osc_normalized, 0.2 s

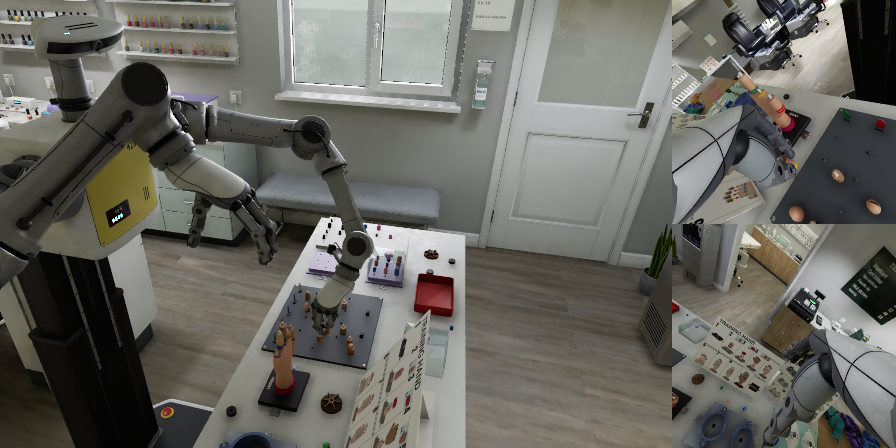R 514 -259 573, 0 0 -100, 100 0 0, 104, tips 9 -10 133, 25 112 135, 7 113 135, -11 113 131. L 565 107 104, -1 2 -100, 44 90 2, 9, tips 16 -36 134, 25 -57 135, 7 -65 135, -11 -45 62. Base. Camera 811 -812 951, -20 85 -49, 97 24 1

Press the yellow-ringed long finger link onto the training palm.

[0.000, 0.000, 0.000, 0.000, 0.000, 0.000, -1.00, 0.000, 0.000, 0.000, 0.000, 0.000, 0.000, 0.000, 0.000, 0.000, 0.000, 0.000, 0.000, -0.043, -0.075, 0.121, 0.011, -0.013, 0.405, 1.00, 0.000, 0.000, 0.000, 0.000, 0.000, 0.000, 0.000, 0.000, 0.000, 0.000, 0.000, 0.000, 0.000, 0.000, 0.000]
